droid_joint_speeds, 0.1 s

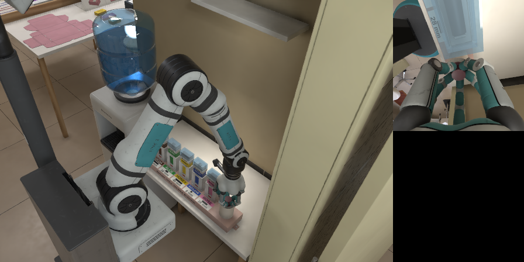R joints 13 26 130 0 24 51, 438 -89 127, 0 0 -100, 44 -90 0, 23, tips 0 -20 146, 18 -9 146, 14 13 146, -8 17 146, -19 -2 146. Torso joints 785. Base. Camera -191 -551 1185, 51 53 -68, 74 -68 3

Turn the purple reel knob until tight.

[0.00, -0.03, 0.02, 0.01, 0.00, 2.03, 0.95, 0.000, 0.000, 0.000, 0.011, 0.018, -0.001, -0.019, 0.021, -0.009, -0.021, -0.012, 0.004, 0.007, -0.026, -0.003, 0.000, 0.000, 0.000, 0.00]
